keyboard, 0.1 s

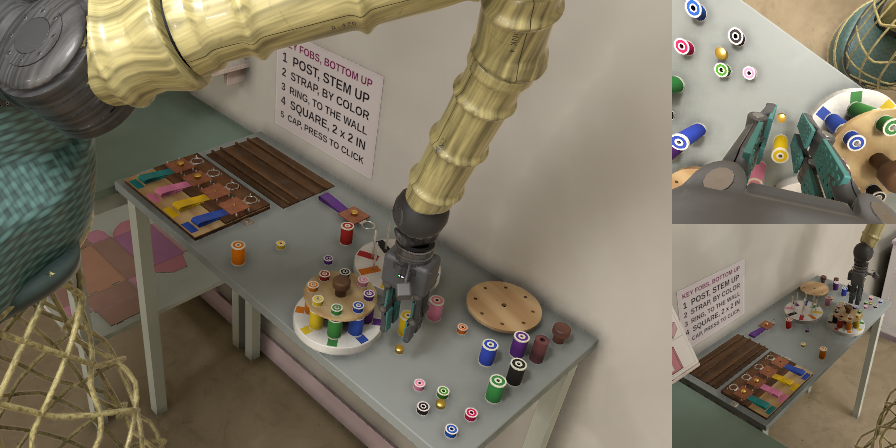R 176 826 903, 0 100 -1, -85 0 53, 31. Base. Camera 905, 4 57 82, 100 -7 0

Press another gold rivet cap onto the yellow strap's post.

> f5
